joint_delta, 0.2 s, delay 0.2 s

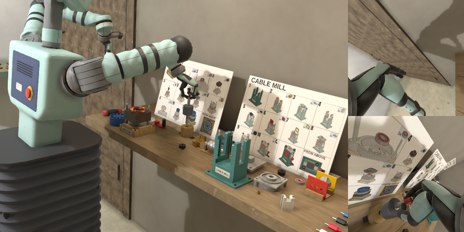R joints 107 44 -96 88 -142 114 -95, 570 -160 166, 0 0 -100, 53 -85 0, 1, tips 15 28 91, 15 47 93, 5 37 53. L joints 131 84 -116 115 -133 105 -106, 484 351 262, 0 0 -100, -56 -83 0, 81, tips 13 10 103, 18 -89 104, 3 -90 105. Torso joints 251. Base. Camera -538 -1286 612, 64 70 -32, 75 -66 6

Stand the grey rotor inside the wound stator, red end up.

R551492498517525555503499t503521485i505479483m500500500 L500502500502500500500500t500500500i500500500m500500500 B500500500
